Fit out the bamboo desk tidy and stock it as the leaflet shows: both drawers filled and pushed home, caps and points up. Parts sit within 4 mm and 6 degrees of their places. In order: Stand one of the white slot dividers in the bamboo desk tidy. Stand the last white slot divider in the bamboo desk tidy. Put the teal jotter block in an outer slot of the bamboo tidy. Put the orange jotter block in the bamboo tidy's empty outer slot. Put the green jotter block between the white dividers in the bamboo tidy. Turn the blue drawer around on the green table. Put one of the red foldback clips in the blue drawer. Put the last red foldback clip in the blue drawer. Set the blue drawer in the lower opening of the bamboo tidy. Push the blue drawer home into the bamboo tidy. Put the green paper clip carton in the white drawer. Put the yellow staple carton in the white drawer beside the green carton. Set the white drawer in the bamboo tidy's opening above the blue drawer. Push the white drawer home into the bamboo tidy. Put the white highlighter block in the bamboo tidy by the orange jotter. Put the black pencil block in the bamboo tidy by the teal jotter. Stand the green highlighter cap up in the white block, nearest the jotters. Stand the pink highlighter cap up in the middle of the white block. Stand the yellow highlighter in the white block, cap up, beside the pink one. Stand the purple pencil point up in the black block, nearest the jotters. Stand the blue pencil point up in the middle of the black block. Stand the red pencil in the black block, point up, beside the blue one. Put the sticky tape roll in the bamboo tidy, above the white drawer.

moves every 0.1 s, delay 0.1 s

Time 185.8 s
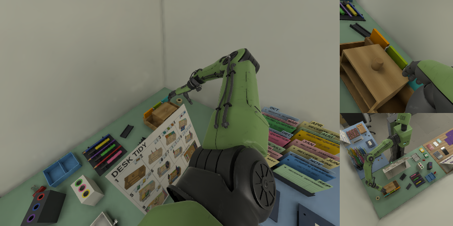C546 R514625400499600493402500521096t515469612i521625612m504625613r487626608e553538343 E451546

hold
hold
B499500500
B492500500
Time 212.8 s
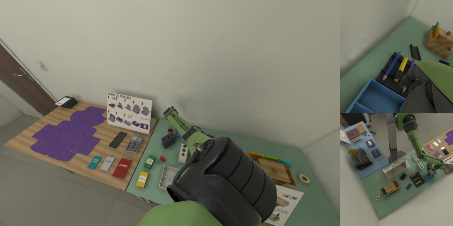C546 R522683386502599512597501475072t516488623i515606623m506544575r490540566e522614322 E451546

R498500499 B500500555
B500500550
B500500537
B500500518
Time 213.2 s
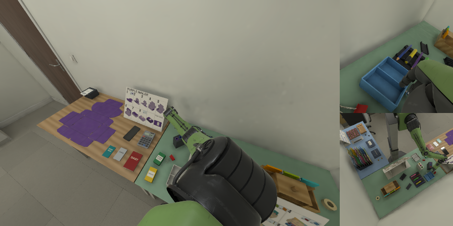C546 R522683385502599511597501475072t516488623i515606623m506543574r490540566e523614321 E451546

hold
R502500501
hold
hold
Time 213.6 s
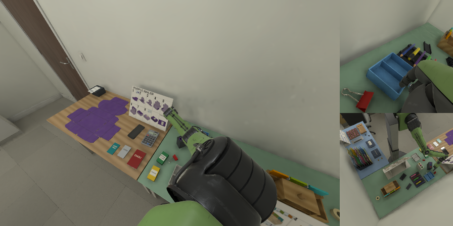C546 R522683386502599512597501475072t516488623i515606623m506543574r490540566e524614321 E451546

hold
hold
R496497508504494502500t499515502i499485502
R491494518509486505500t500517499i500481498
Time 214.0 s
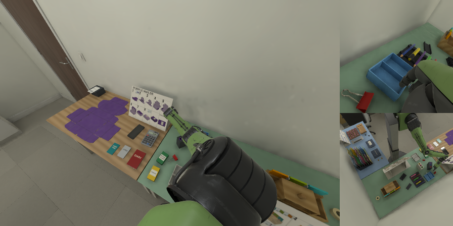C546 R522683386502599512597501475072t516488623i515606623m506543574r490540566e524614321 E451546

R483488525514478507500t500516496i500484496
R475481528517473509500t500512489i500487485
R470475525518470508500t501511484i501489485
R467472520519468508500t501511487i501490489
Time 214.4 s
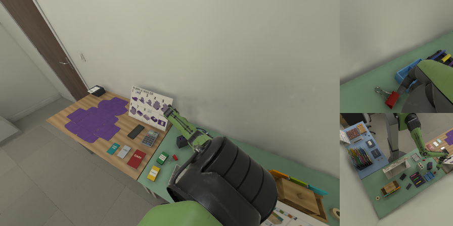C546 R515678396486595528599513507041t515508619i515584619m506543574r490540566e532616318 E451546

R466469514519468507500t501513492i502490496
R466468508518468506500t501510497i501494499
R467466502518468504500t500504500i501495500
R468465498519467503500i500497500
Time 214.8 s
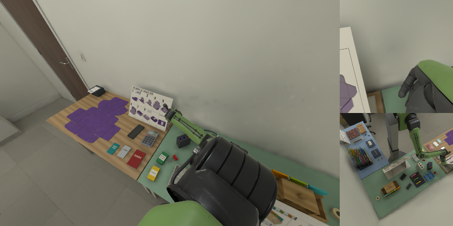C546 R499664403460583540582513556020t517522606i517571608m506543574r490540566e545616313 E451546

R471464494519467502500t500499500
R475465490518467500500t500501500
R480467488518467498500t500500499i500498499
R485469488518467496500t500504499i501495498m500500498r500500498
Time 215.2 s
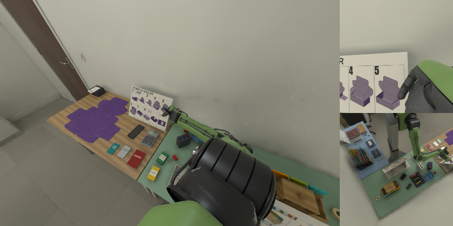C546 R486648401440571535545494589018t517523607i517568608m506543574r490540566e558610312 E451546

R492472490518468494500t500501500i500499500m500501500r500500499
R498475493517469491500t500504499i500497499m500500499r500500499
R507479497517470488500t500501500i499503501m500500501r500500501
R514483500516470486500
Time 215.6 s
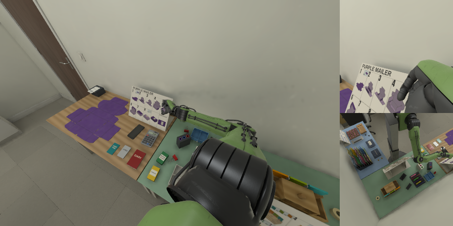C546 R481636396432570522496467594014t517526606i517566607m506544573r490540565e570595317 E451546

R523486505515471483500t500499501m500500501
R530490509515473480500i500501500
R538494512514475477500
R545497514512476475500
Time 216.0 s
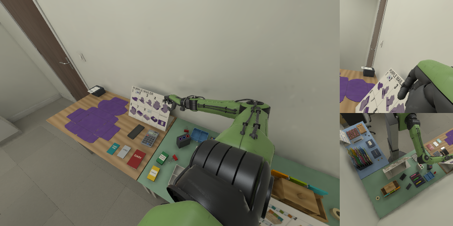C546 R491630397445582513448454572015t517526606i517568608m506543574r490540566e575573326 E451546

R550500515509477474500
R554503514507479474500
R556506511505480474500
R554506508504481475500
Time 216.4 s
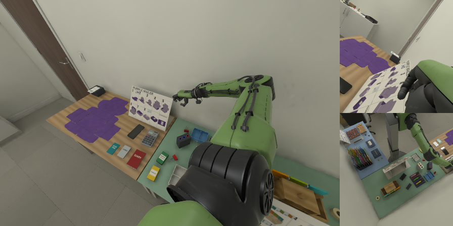C546 R511630403471595513416468545015t517526607i517568607m506543574r490540566e570553334 E451546

R542505505502485480500
R528503503501490486500
R514501501500496492500
hold
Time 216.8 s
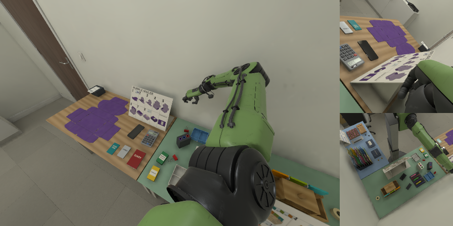C546 R533632407500599514402498518015t517526607i517568607m506543574r490540566e563546338 E451546

hold
hold
hold
hold
R500501500
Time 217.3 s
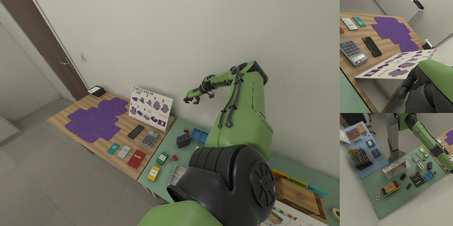C546 R534633407503599514402500518015t517526607i517568607m506543574r490540566e562546339 E451546

R500504500e500505500
R500509500e499511500
R500513500e499515500
R500517501e500517500
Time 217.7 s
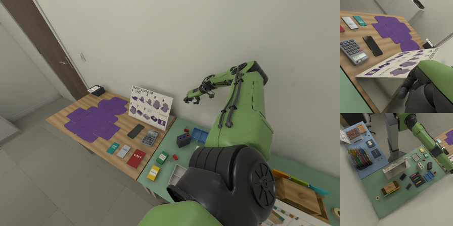C546 R535633407503599514402500518015t517526607i517568607m506543574r490540566e562545339 E451546

R500522500e500520500
R500525500e500523500
R500527500e501523500
R499525500e501522500
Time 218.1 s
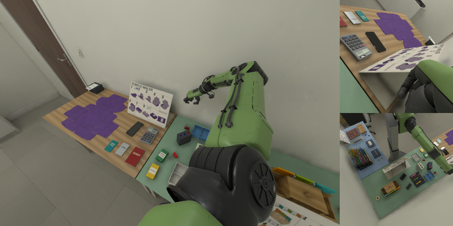C546 R535634407503599514402501518015t517526607i517568607m506543574r490540566e562546339 E451546

R499523501e500522500
R500522502e500521500
R500522501e500522500
R500522501e500522500
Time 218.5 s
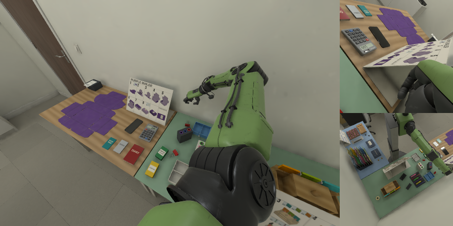C546 R534634406504599514402501518015t517526607i517568607m506543574r490540566e562546339 E451546

R500522501e500522500
R500523501e500522500
R499523501e500522500
R499524501e500522500
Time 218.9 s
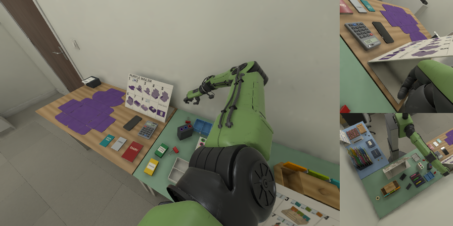C546 R535634407503599514402501518015t517526607i517568607m506543574r490540566e562545339 E451546

R500524501e500522500
R500523501e500522500
R500523501e500522500
R500522501e500521500
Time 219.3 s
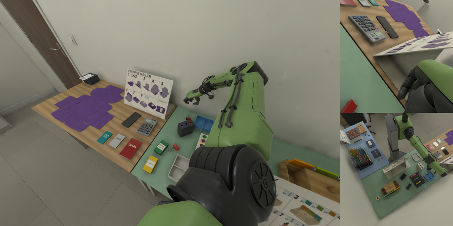C546 R534634406504599514402501518015t517526607i517568607m506543574r490540566e562545339 E451546

R500523501e500522500
R500522501e500522500
R500522501e500521500
R499523501e500522500
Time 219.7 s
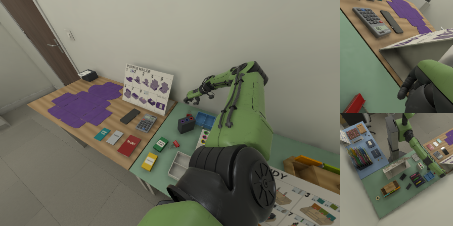C546 R535634407503599514402501518015t517526607i517568607m506543574r490540566e562545339 E451546

R499522501e500521500
R500519501e499521500
R500515501e499518501
R500510500e499512500
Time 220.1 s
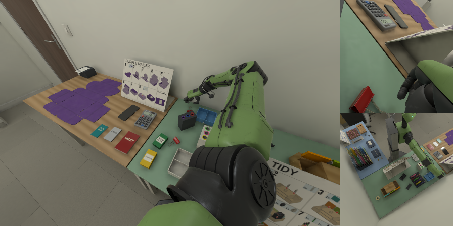C546 R535633407503599514402501518015t517526607i517568607m506543574r490540566e562545339 E451546

R500504499
hold
hold
hold
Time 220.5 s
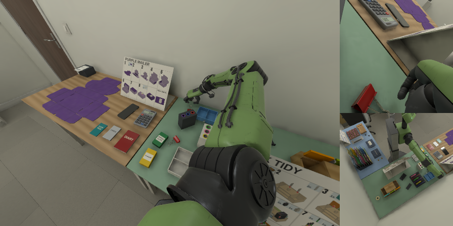C546 R535633407503599514402500518015t517526607i517568607m506543574r490540566e562546339 E451546

hold
R500503500e500504500
R500510500e500511500
R500518500e500518500
R499522500e500521500
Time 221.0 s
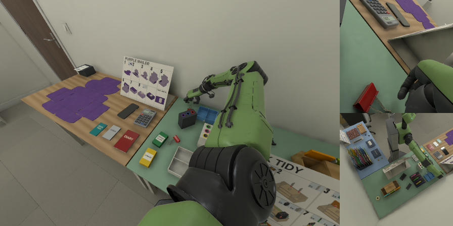C546 R535633407503599514402500518015t517526607i517568607m506543574r490540566e562546339 E451546

R499520500e499520500
R500513500e499514500
hold
hold
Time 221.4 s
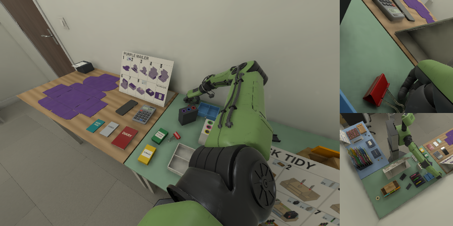C546 R534633407503599514402500518015t517526606i517568607m506543574r490540566e562546339 E451546

Ri500500501
hold
hold
Rt501505500i500496501
hold
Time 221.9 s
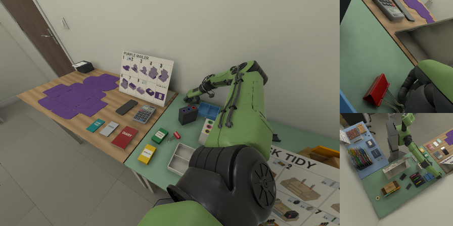C546 R534633407503599514402500518015t517526607i517568607m506543574r490540566e562546339 E451546

Ri500496501
Ri500496501
Rt500501500i501496501
Rt500501500i501496501
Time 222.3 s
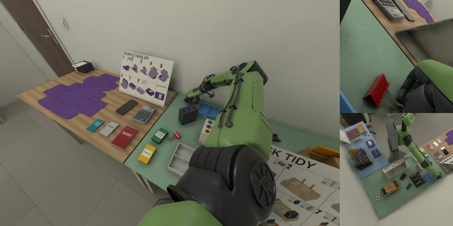C546 R534633407503599514402500518008t518531607i518564607m506543574r490540566e562546339 E451546

Rt500503500i501496501
Rt500503500i500496501
Rt500504500i500496501
Rt500502500i500498501
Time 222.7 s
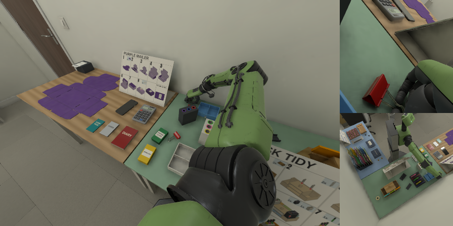C546 R534633407503599514402500518002t518533607i519558607m506543574r490540566e562546339 E451546

Rt500500498i500499499m500500499r500500499
Rt500502498i500497498m500500497r500500497
hold
Rt500503499m500500497r500500497
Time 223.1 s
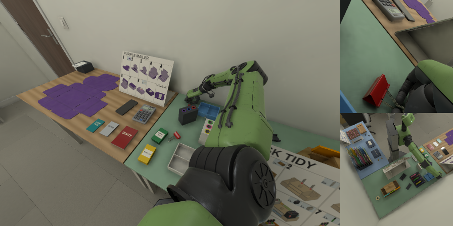C546 R534633407503599514402500518002t518534606i519557607m506544572r490540564e562546339 E451546

Rm500500497r500500497
Rt500503499i500497500m500500497
Rm500500497r500500497
Rm500500497r500501497
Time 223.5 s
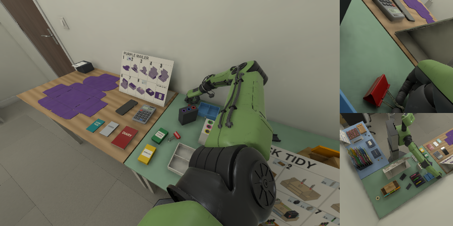C546 R534633407503599514402500518001t518534606i519557607m506544569r490540561e562546339 E451546

R500499500
R501494500m500500497e500493500
R500488499t501504499i501496499m500501498r500501499e500487500
R500482499e500482500
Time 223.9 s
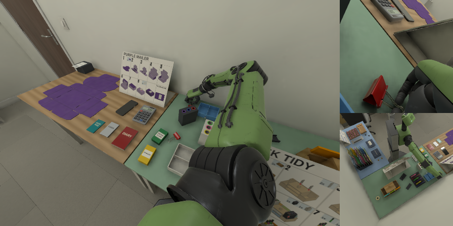C546 R534633407503599514402500518001t518534606i519556607m506544566r490541558e562546339 E451546

R500478499t500504499r500501499e500479500
R500474499t500503499e499478500
R500472499t500502499i500498499m500500501r500500501e499477501
R500474499m500499502r500499502e499477501
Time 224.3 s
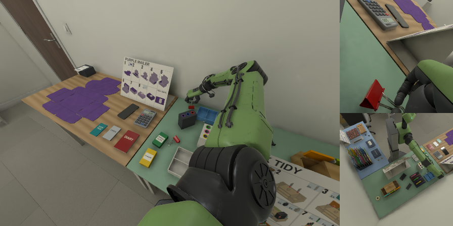C546 R535632407502599513402500518000t517535607i519556608m506545564r490542557e562547339 E451546

R499475499m500499503e499478500
R499477498r500500502e499478500
R500476498e499478500
R500476498e500478500
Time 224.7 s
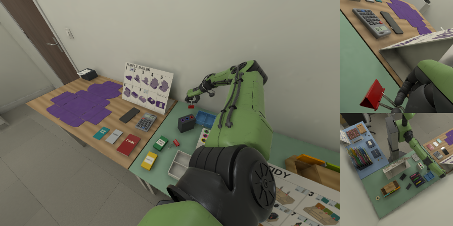C546 R534632407502599513402500517000t517535606i519556608m506544567r490542560e561547339 E451546

R500476498e500478500
R500477498e500478500
R500477498e500478500
R500477498e500478500
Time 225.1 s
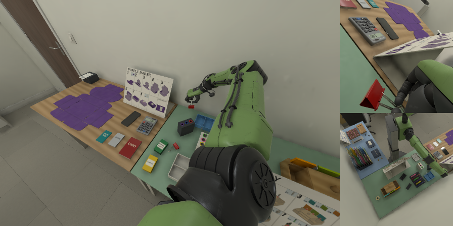C546 R534632407502599513402500517000t517535606i519556608m506544567r490542560e561547339 E451546

R500476498e499478500
R500477498e500478500
R500477498e500478500
R500477498e500478500
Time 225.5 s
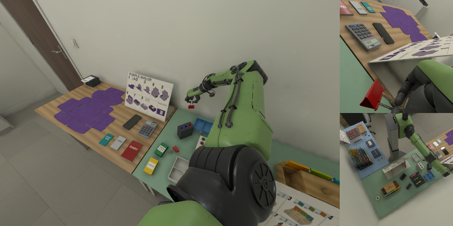C546 R534632407502599513402500517000t517535606i519556608m506544567r490542560e561547339 E451546

R500477499e499478500
R499476499e499478500
R499477498e499478500
R500479498e500479500
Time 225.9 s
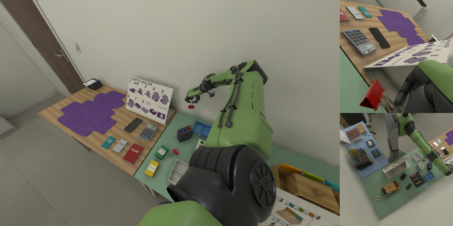C546 R534632407502599513402500517000t517535606i519556608m506544567r490542560e561547339 E451546

R500483498e501480500
R500488499e501486500
R500494500
R500498500
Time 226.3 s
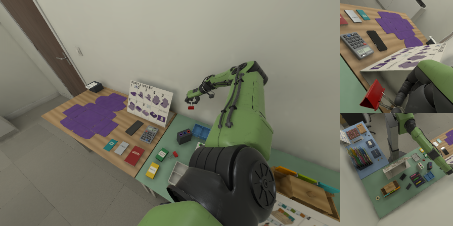C546 R534633407503599514402500518000t517535606i519556608m506544567r490542560e562546339 E451546

hold
hold
hold
hold
R500494500e500494500
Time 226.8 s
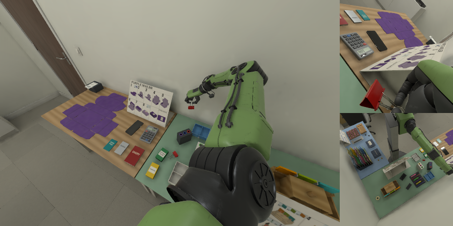C546 R534633407503599514402500518000t517535606i519556608m506544567r490542560e562546339 E451546

R500486500e500486500
R500479499e500480500
R500476498e500478500
R500476499e500478500
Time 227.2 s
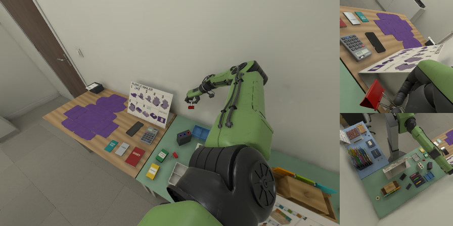C546 R534633407503599514402500518000t517535606i519556608m506544567r490542560e562546339 E451546

R500481499e500481500
R500490500e500489500
hold
hold
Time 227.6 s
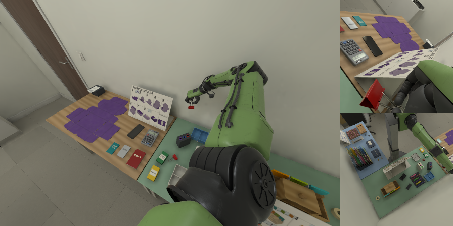C546 R535633407503599514402500518000t517535606i519556608m506544567r490542560e562546339 E451546

R499499500
hold
hold
R506503499501500500500
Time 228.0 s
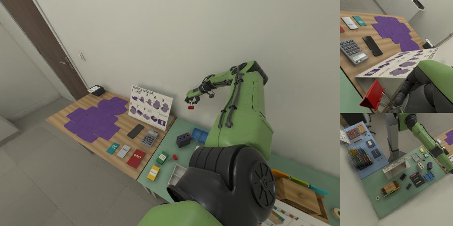C546 R534633407503599514402500518000t517535606i519556608m506544567r490542560e562546339 E451546

R516510498503502501500
R526520495505504502500
R534528492507505502500
R537533489508506502500
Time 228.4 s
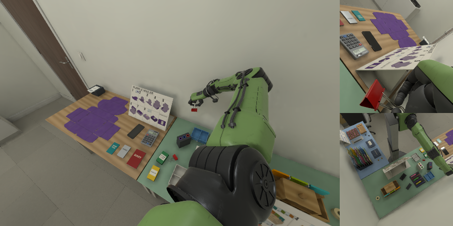C546 R543639405502598519402498522000t517535606i519556608m506544567r490542560e567550336 E451546

R536535487509507501500
R531538485509507501500
R526541482510507501500
R517545481511507501500
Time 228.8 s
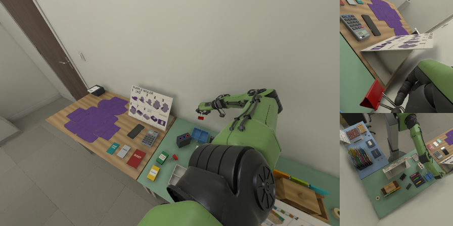C546 R558655400502595531405492531000t517535606i519556608m506544567r490542560e578563326 E451546

R508547480511506501500
R495547481511505501500
R482545483511504501500
R477535487509502500500
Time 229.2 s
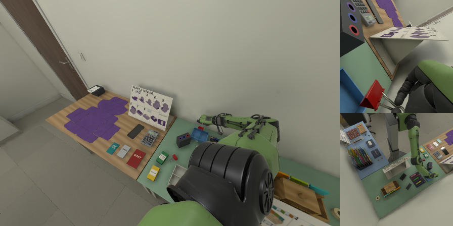C546 R559676392503588547408484537000t517535606i519556608m506544567r490542560e582584312 E451546

R480523492506501500500
R488512496i501497498
hold
R500500500500500500500
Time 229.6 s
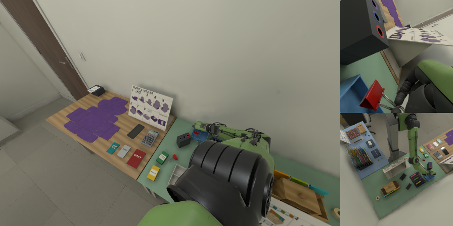C546 R552685389504585553409481537000t517535606i519556608m506544567r490542560e579597305 E451546

R500499500i500498499
Rr500499500
R500497499
R500493499e500492500
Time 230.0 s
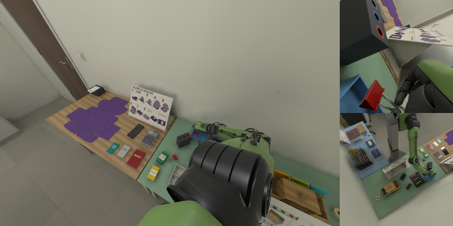C546 R552685389504585553409481537000t517535606i519555607m506544567r490542560e578597305 E451546

R500490499e500490500
R500492500e500492500
hold
R500499500
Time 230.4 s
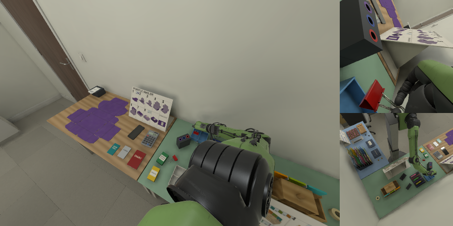C546 R552685389504585553409481537000t517535606i519555607m506544567r490541560e578597306 E451546

hold
hold
hold
R500508500502502499500
R499516501504504498500
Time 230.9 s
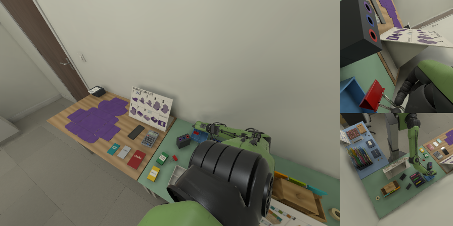C546 R552685389504585553409481537000t517535606i519555607m506544567r490541560e578597305 E451546

R499513501
hold
R500500500
hold
